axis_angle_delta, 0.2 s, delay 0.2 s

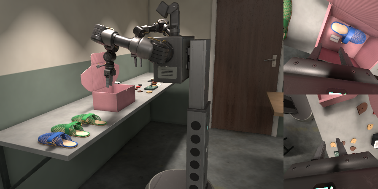R 472 -344 287, 0 -1 -100, 100 0 0, 35. L 534 45 189, 10 0 -99, 19 -98 2, 55. Base. Camera -359 1444 522, 40 -88 -24, -91 -40 -3

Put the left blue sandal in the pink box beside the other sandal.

right position: 0.0 0.0 0.0
left position: -1.0 13.1 -1.1; rotation: -0.09 0.10 0.99 16.1
base: 0.0 0.0 0.0
